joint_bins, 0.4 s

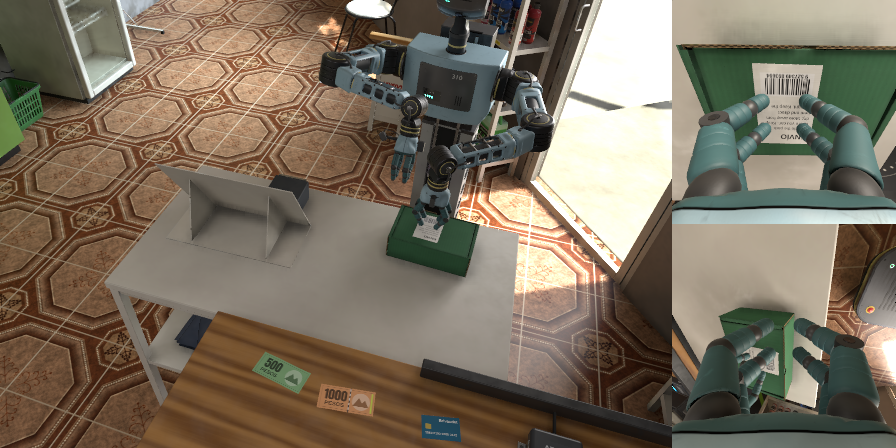R joints 102 23 -96 108 81 -82 -99, 469 -12 1015, 34 3 -94, -94 -8 -34, 20, tips 19 -18 131, 19 18 131, -19 18 131, -19 -18 131. L joints 94 26 -98 74 95 -84 -37, 556 124 956, 0 0 -100, -9 100 0, 30, tips 19 23 131, 19 -23 131, -19 -23 131, -19 23 131. Torso joints 703. Base. Camera 1732 354 2022, -66 -31 -68, -44 90 2

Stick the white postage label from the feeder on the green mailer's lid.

128 128 128 128 128 128 128 45 128 128 128 128 128 128 128 128 128 128 128 128 123 110 123 89 132 133 106 68 128 128 128 128 128 128 128 128 128 128 128 128 128 128 128 128
